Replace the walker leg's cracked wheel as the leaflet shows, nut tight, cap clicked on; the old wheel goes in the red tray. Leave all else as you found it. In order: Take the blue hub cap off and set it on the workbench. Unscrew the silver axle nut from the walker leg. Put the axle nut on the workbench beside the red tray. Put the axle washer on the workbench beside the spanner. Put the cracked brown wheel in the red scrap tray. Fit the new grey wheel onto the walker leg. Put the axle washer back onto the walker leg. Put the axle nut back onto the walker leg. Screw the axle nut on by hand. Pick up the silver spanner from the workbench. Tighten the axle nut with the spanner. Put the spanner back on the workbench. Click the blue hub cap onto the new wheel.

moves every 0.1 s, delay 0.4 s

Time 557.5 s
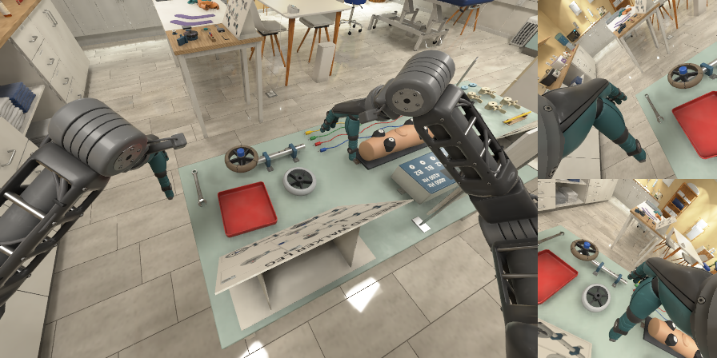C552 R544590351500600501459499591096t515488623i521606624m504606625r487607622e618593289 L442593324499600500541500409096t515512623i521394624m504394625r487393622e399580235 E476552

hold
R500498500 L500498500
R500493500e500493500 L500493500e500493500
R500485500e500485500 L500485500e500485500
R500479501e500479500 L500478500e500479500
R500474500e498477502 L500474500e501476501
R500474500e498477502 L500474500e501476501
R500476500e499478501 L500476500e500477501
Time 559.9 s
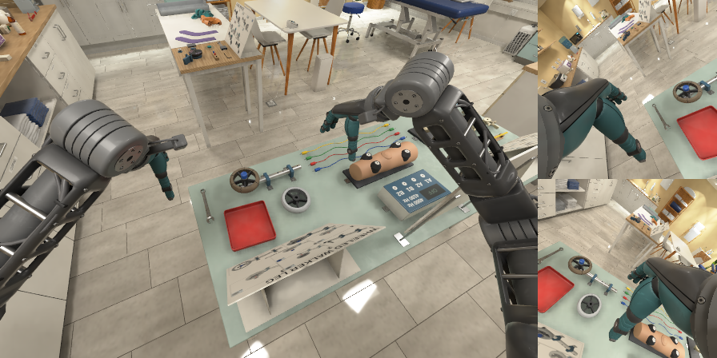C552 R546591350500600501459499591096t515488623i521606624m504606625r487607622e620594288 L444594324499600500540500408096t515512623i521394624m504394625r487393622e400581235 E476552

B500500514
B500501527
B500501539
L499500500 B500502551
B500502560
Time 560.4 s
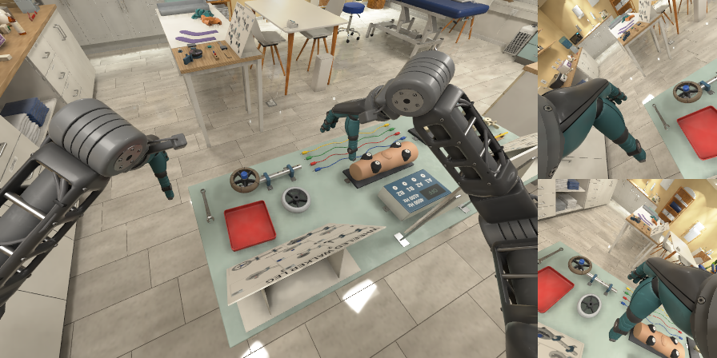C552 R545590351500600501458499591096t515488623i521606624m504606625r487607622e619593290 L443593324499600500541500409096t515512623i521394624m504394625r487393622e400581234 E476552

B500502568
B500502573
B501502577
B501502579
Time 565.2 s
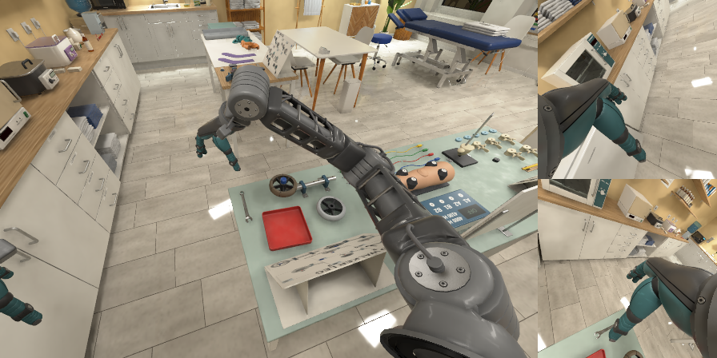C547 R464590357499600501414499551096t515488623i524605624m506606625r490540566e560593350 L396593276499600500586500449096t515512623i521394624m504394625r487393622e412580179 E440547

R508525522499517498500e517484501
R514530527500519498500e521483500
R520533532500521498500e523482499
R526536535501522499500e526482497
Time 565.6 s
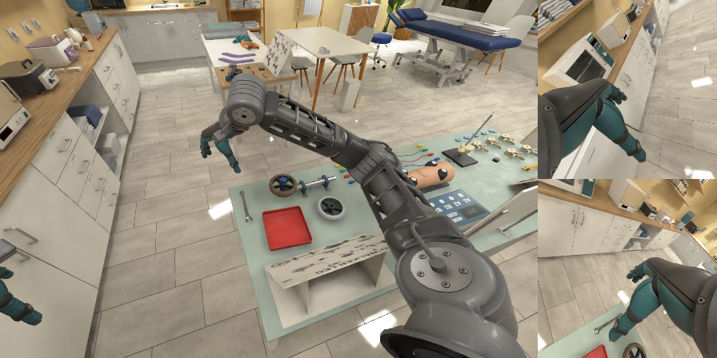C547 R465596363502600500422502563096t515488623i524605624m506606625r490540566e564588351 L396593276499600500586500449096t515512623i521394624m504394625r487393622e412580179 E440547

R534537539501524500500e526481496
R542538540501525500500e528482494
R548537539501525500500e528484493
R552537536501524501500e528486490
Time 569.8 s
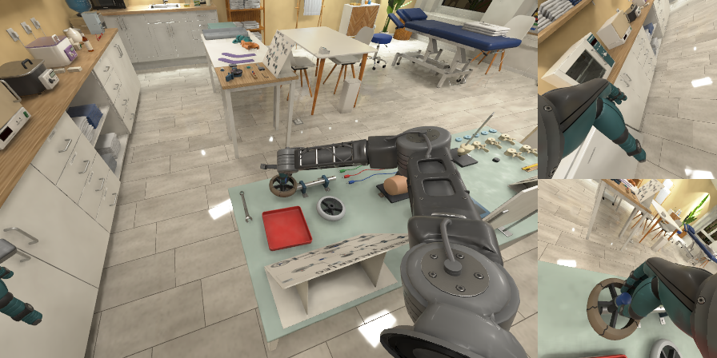C547 R513661406500600500515500599019t515528624i524563626m506563625r490541565e586576347 L396593276499600500586500449096t515512623i521394624m504394625r487393622e412580179 E440547

Rr500500497
hold
Rr500501497
R500499500
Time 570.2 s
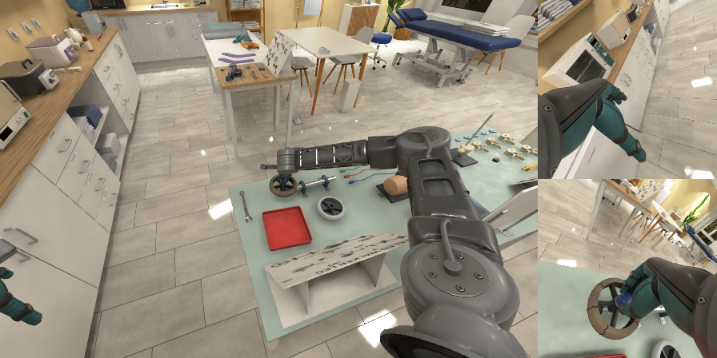C547 R513661406500600500515500599017t514529624i524562625m506562625r490541561e586576347 L396593276499600500586500449096t515512623i521394624m504394625r487393622e412580179 E440547

R500496500
R500491500r500501498
R500482500t503523492i497487496m500489496
R502477498500501500500t503521493m500490496r500501499
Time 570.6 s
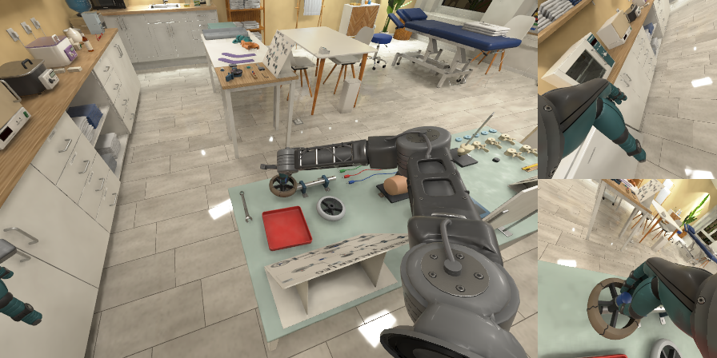C547 R513661406500600500515500599017t514529624i524562625m506562625r490541558e586576347 L396593276499600500586500449096t515512623i521394624m504394625r487393622e412580179 E440547

R512482485500506500500
R524490471500512500500
R533497460500517500500t502523492
R536500457500518500500t502526490i498485494m500489494
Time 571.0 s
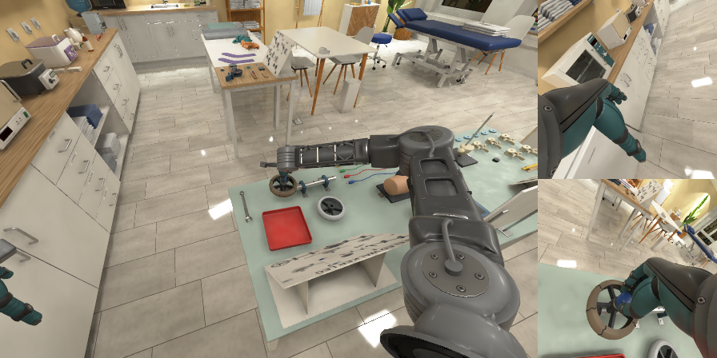C547 R513656406500600500515500599017t515530624i524562626m506562625r490542556e588575346 L396593276499600500586500449096t515512623i521394624m504394625r487393622e412580179 E440547

R537501455500518499500t502529489i497483494m500487494
R537501455500519499500t502530488
R535505456500519500500e518492487
R534510459499518500500i497483493
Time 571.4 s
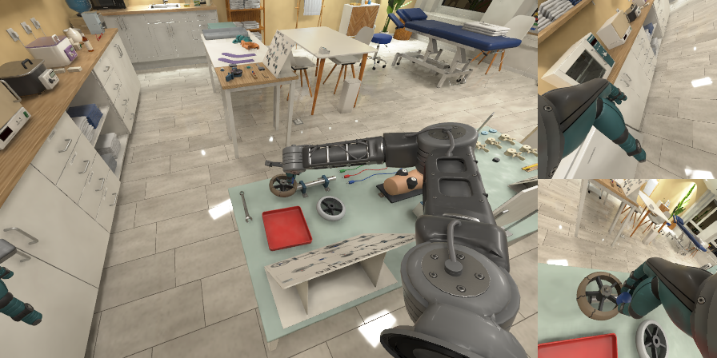C547 R523652393499600501533500595017t516530624i524562626m506562625r490543556e597570341 L396593276499600500586500449096t515512623i521394624m504394625r487393622e412580179 E440547

R530520463499516500500
R528530467499513499500
R524539470500511499500t502527490i498484495m500488495
R521543474500510500500t501521493i499487496m500491497
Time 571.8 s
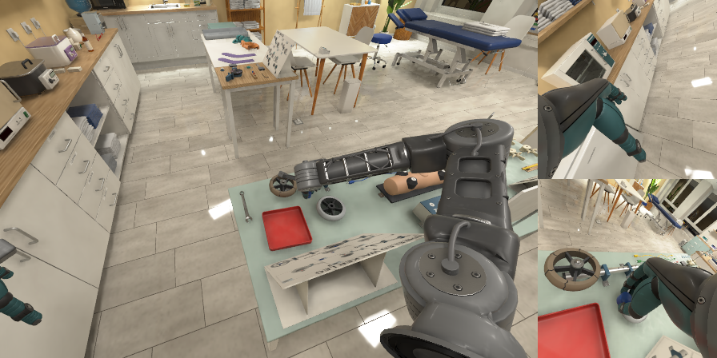C547 R538654375499600501556499583017t516530624i523562626m506562625r490543556e605566335 L396593276499600500586500449096t515512623i521394624m504394625r487393622e412580179 E440547

R515540481500508500500
R509534488499505500500t501524491i497486495m499489495
R504528495t502527490i497485494m499487494
R501523499t501521493i497487495m499490495
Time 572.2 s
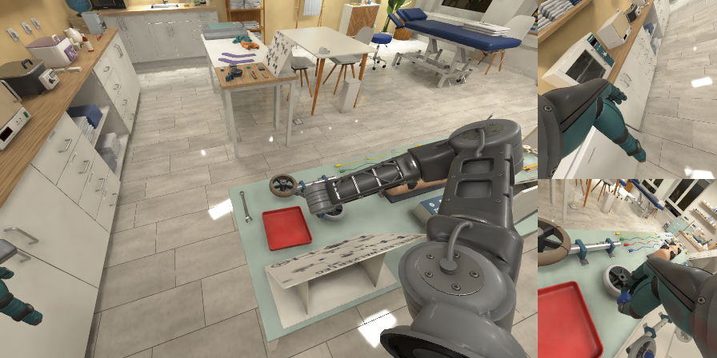C547 R549667362500600501571499571017t516530624i524562626m507562625r490543556e603567337 L396593276499600500586500449096t515512623i521394624m504394625r487393622e412580179 E440547

R500514500
hold
Rm500491496
hold
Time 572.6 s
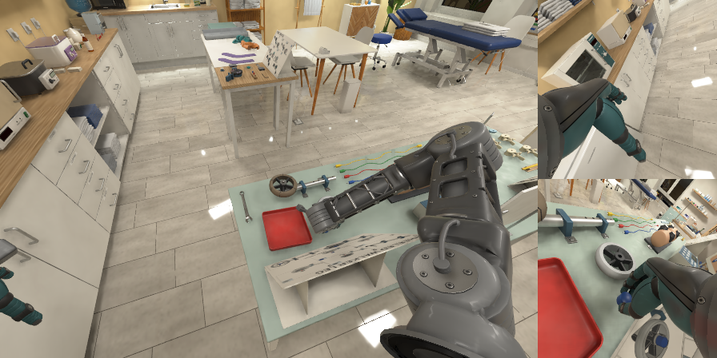C547 R553681357500600500575500566017t515530624i524562626m506562625r490543556e598571341 L396593276499600500586500449096t515512623i521394624m504394625r487393622e412580179 E440547

hold
R500502500
R500504500
R500506500
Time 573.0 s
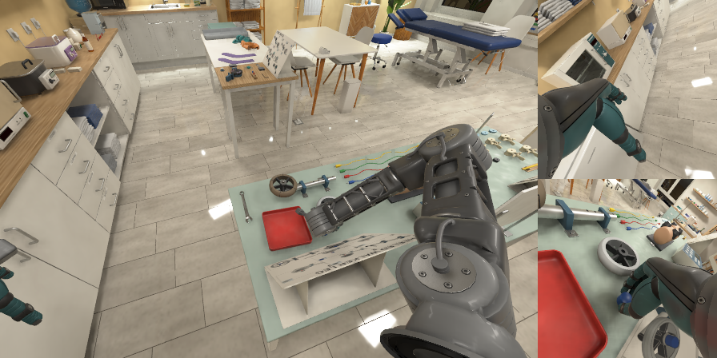C547 R553683357500600500575500566017t515530624i523562626m506562625r490543556e597572341 L396593276499600500586500449096t515512623i521394624m504394625r487393622e412580179 E440547

R500506500
R500506500
R500504500
R500499500t501525491i498487495m500490496
hold
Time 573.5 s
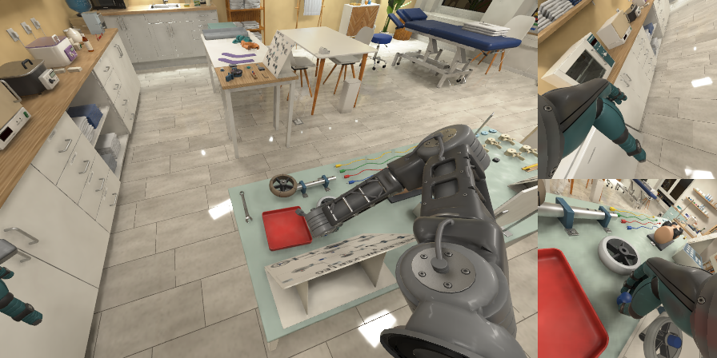C547 R553685357500600500575500566017t515530624i523562626m506562625r490543556e596573342 L396593276499600500586500449096t515512623i521394624m504394625r487393622e412580179 E440547

hold
hold
hold
hold
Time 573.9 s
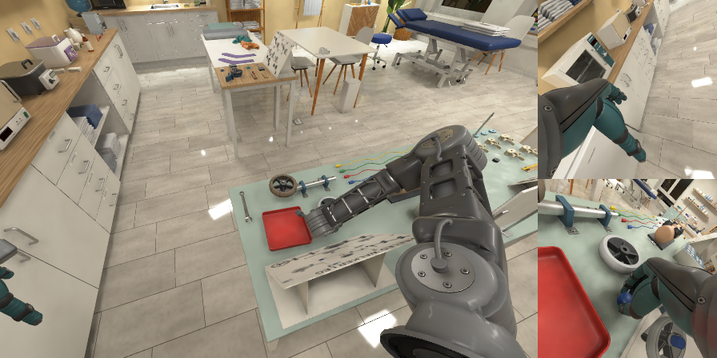C547 R553686357500600500575500566017t514530624i524562625m506562625r490543556e596573342 L396593276499600500586500449096t515512623i521394624m504394625r487393622e412580179 E440547

R500500499t501514496i499493498m500494498
Rt500501500i500499500m500499500
Rt500498500i500502500m500502500
Rt500496500i500504500m500504500
Rt500492500i500509500m500509500r500499502
